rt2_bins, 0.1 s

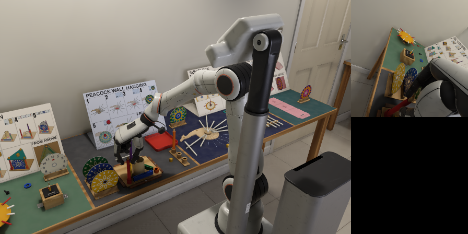R 535 208 131, 4 6 -100, 34 94 7, 12, tips 21 43 177, 22 90 178, 9 62 100, -14 58 89, -31 56 80. Base. Camera -440 625 923, 73 -49 -48, -55 -84 2

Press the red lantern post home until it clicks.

0 128 128 133 128 128 128 235 128 128 128 128 128 128 128 127 129 128 128 129 128 128 129 128 128 128
